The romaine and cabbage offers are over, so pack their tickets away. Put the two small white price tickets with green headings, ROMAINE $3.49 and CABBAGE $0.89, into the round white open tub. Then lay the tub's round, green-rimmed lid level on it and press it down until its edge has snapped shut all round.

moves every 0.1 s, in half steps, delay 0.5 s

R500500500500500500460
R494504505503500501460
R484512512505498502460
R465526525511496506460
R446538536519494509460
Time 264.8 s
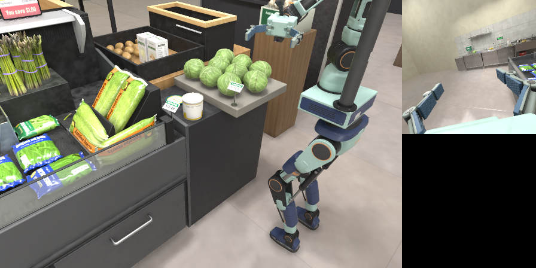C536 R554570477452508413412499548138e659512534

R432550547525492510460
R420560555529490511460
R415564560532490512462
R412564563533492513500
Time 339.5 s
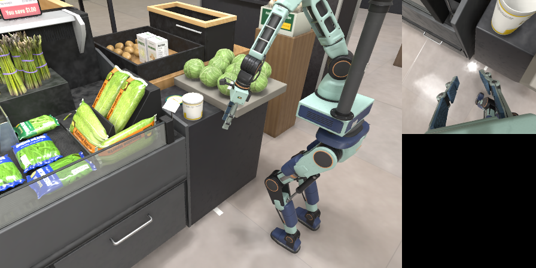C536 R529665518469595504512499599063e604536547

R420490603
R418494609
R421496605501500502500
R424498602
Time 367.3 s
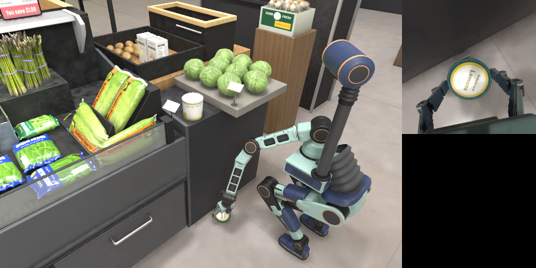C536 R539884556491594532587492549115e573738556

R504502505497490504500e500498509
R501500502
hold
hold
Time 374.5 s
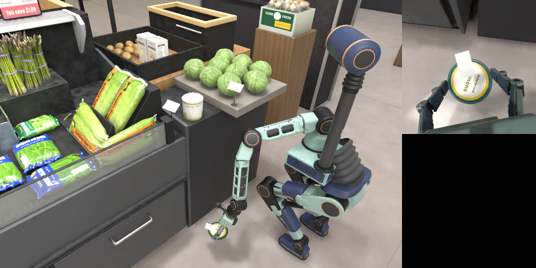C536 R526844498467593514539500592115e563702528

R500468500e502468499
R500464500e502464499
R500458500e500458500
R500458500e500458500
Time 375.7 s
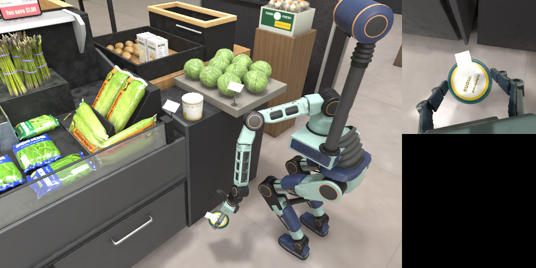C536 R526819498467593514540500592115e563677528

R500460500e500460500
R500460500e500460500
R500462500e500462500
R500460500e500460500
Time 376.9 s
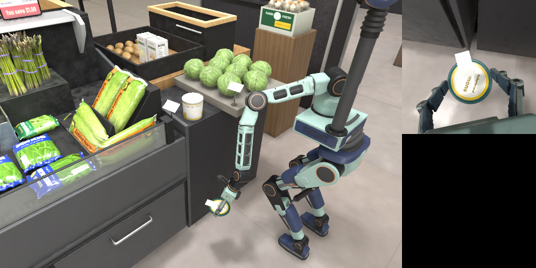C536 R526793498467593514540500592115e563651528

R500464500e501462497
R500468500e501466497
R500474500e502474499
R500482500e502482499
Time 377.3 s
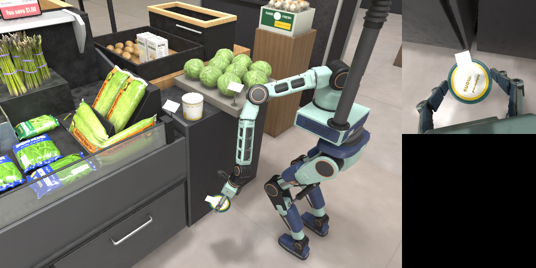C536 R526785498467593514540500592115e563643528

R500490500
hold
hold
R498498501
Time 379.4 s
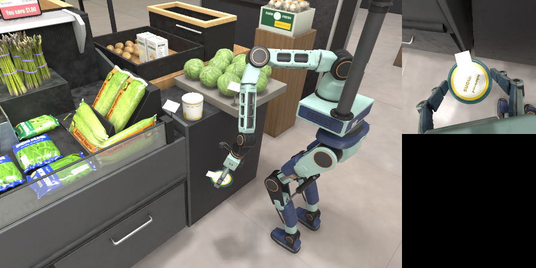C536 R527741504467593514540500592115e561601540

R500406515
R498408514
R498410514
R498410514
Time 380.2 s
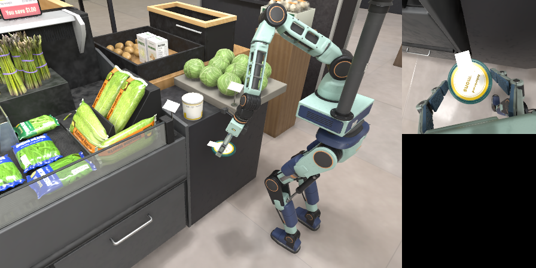C536 R528699512467593514540500592115e576564549

R496414515
R491418519
R489428523
R479440532500498500500
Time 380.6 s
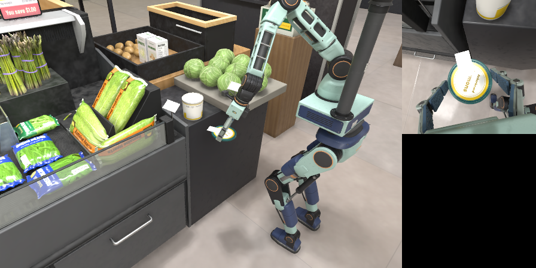C536 R528679515467593514540500592115e588550552

R472452540
R466466549500496500500
R459476559500494500500
R453488564500494500500
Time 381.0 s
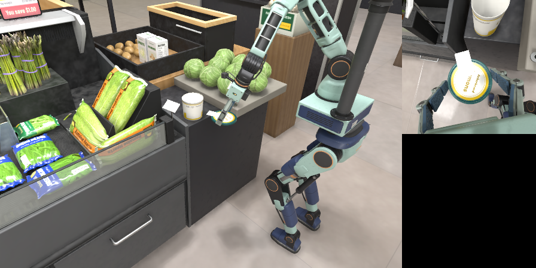C536 R526661519467593514540500592115e599541555

R447496571501494502500e490526544
R445500572501494502500
R445500572501494502500
R447500571501494502500
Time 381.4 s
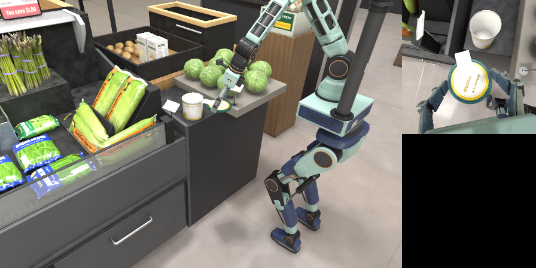C536 R519653529467594513537500593115e603541561

R447500571501494502500
R445500572501494502500
R447500571501494502500
R448502573501494502500
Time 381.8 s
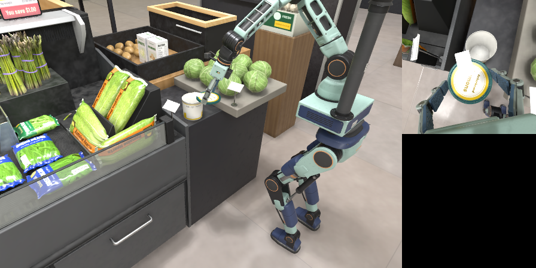C536 R507653545467594511532500595115e601547571

R448502573501496502500
R451504574501498502500
R451504574503498501500
R452506573503498501500
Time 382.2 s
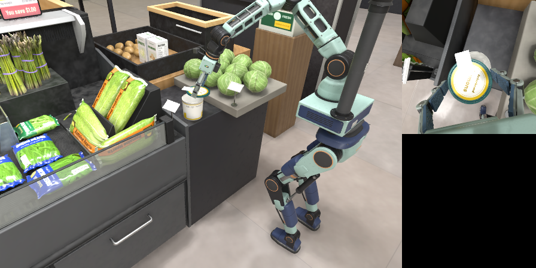C536 R495653561466594509528500596115e597556579

R454510572
R458516570
R460522565
R465530554
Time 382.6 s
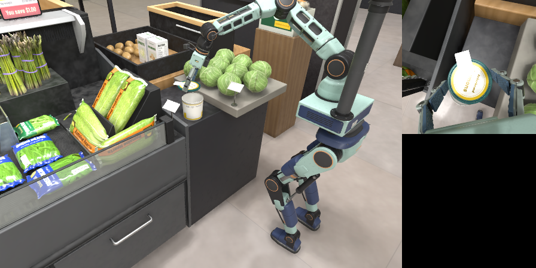C536 R484654577466594508525500597115e592566585

R472538544
R478548537
R480554529500500500500
R487560519
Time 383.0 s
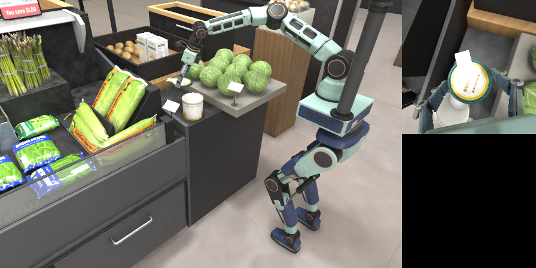C536 R475657593466594508524500597115e585578586

R491562513
R493558508502500499500
R495550504
R499542503
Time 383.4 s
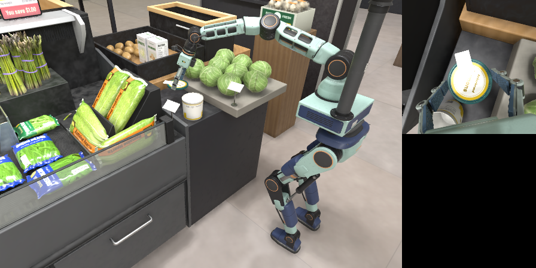C536 R470667601466594508524500597115e580590585

R501532502500500500500
R500522500
R500516500
hold
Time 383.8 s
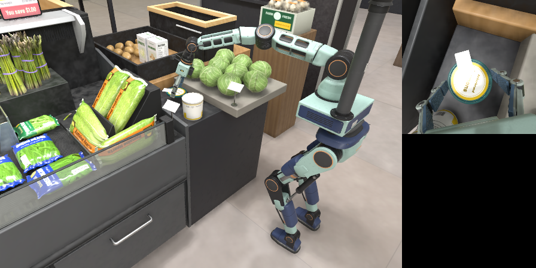C536 R468680603467594508524500597115e577599584

hold
hold
hold
R499510498
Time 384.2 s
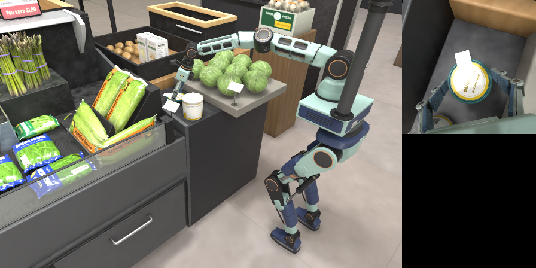C536 R468686603467594508524500597115e576603584

R499518498
R498520501
R501516502
R502514499
R500510500
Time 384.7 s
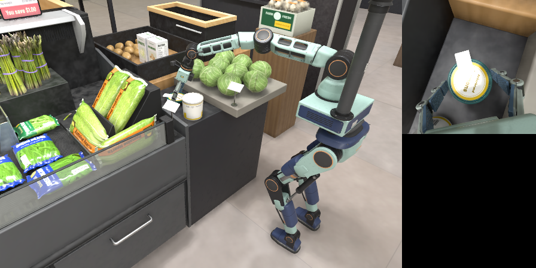C536 R468687603467594508524500597115e576603583

R500506500
R500504500500500500515
hold
hold
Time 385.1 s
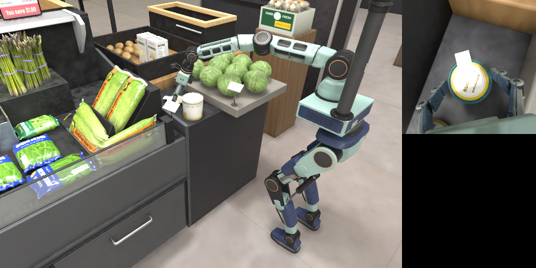C536 R468691603467594508524500597115e576605583

R500498500
R500496500
R500486500
R498472501500500500460
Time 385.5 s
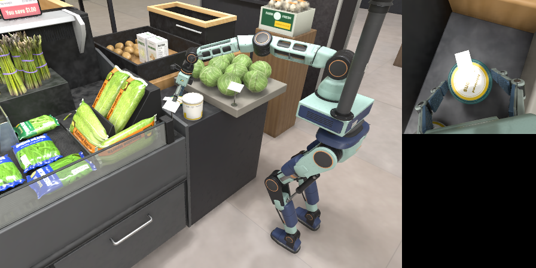C536 R468692603468594508524499597126e575606583

R494460501501500502460
R486456502500500504460
R472464506501500511460
R460478510504500518460
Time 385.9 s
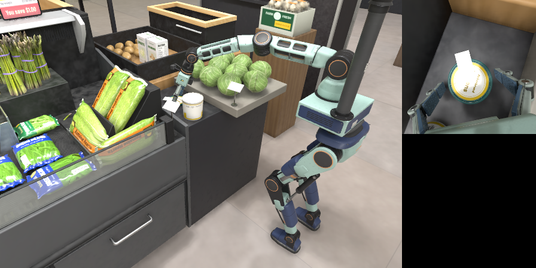C536 R468690603467594508524500597130e576605583

R455486512507500519460
R456488514505500520473
R465490510503500516500
R475492507503500512500
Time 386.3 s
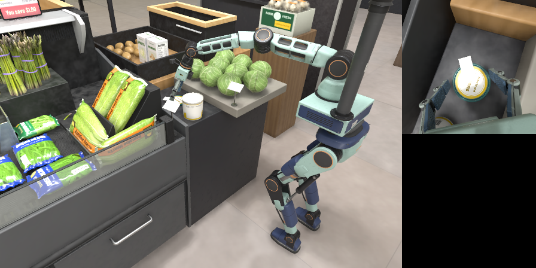C536 R465681604463593509524500597094e576602583

R486496502
hold
R500500500501500502500
R500500500
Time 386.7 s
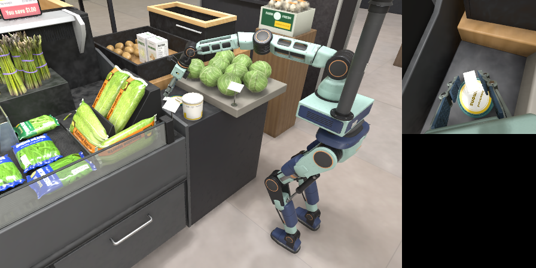C536 R456679607451587512524500597052e575604582

hold
hold
R498514501
R499528503
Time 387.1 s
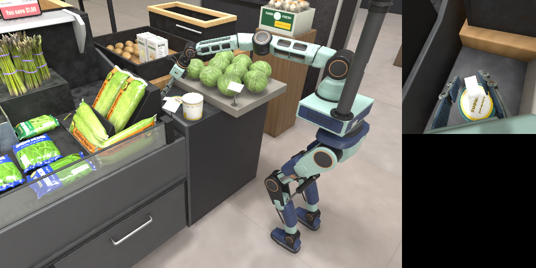C536 R454678607449585513524500597053e575604582

R498536501
R500530500
R502524499
R501518502
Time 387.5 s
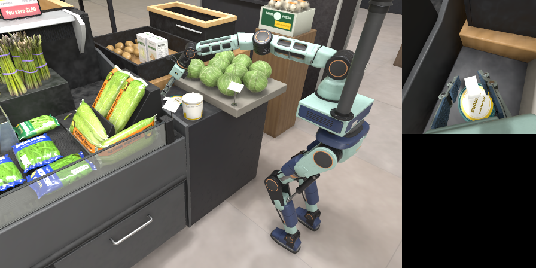C536 R454679607449585513524500597052e575605582

R498510501
R499504498500500500484
R500502500
hold
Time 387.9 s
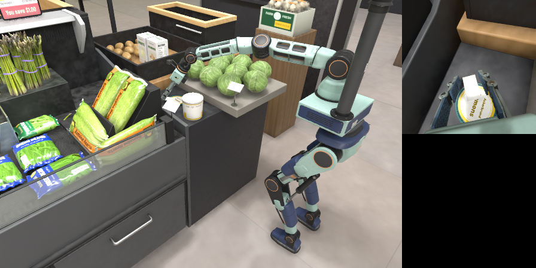C536 R454686607449585513524500597053e574609581

hold
hold
R502496499
R500490500500500500497
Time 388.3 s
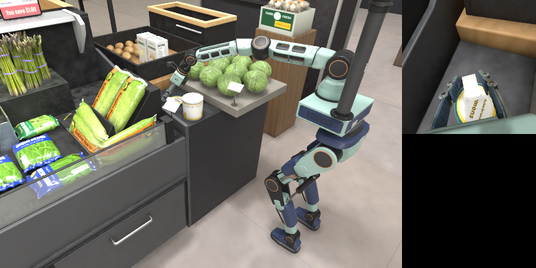C536 R454687607449585513524500597046e574610581

R500480500
R499472498
R500466500
R500466500
R500478500
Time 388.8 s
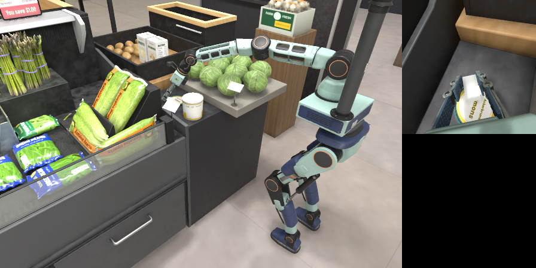C536 R454687607449585513524500597039e574609581

hold
hold
R502492499
R505478496
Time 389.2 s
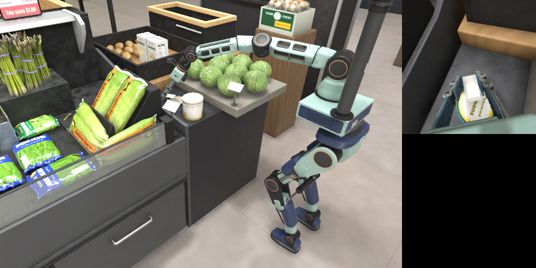C536 R454681607448585513524500597039e575605582

R507458492
R510446489
R518436481498500496500
R526436470497500493500
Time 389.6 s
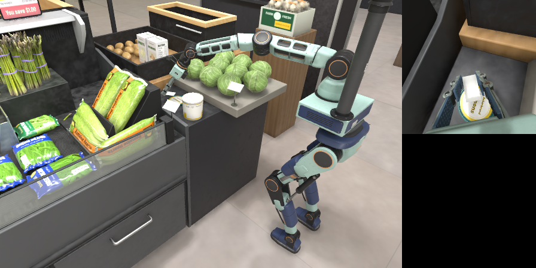C536 R454679607449585513524500597039e575604582

R538440458497500488500
R547454449497500484500
R553466440495500480500
R560478434492500479500
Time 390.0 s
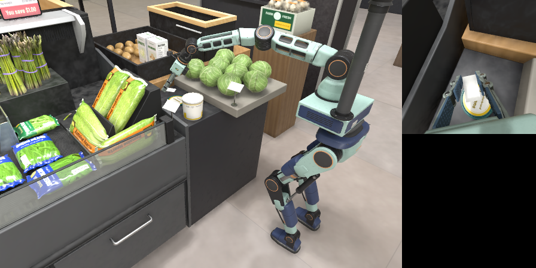C536 R456669605449585513524500597039e578595584

R561488432492500479500
R558494431495500480500
R555502428495498485500
R555508428497498488500
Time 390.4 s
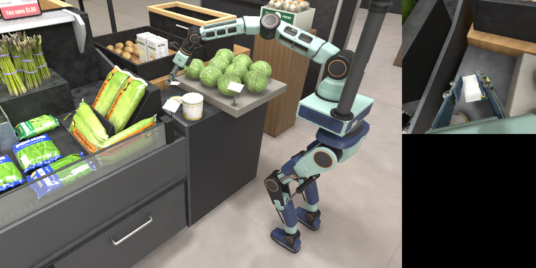C536 R464657595457589512524499597039e582582584

R549510440498500490500
R538508449496500491500
R527506463497500493500
R518504476497500495500
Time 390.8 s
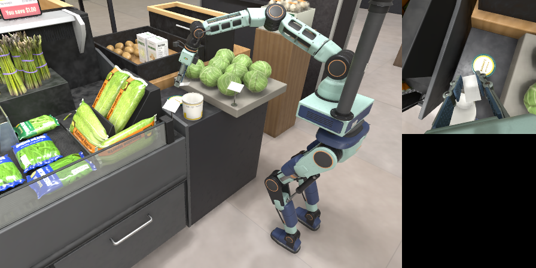C536 R477654581469595508524499597039e586573583

R509502487
hold
hold
hold
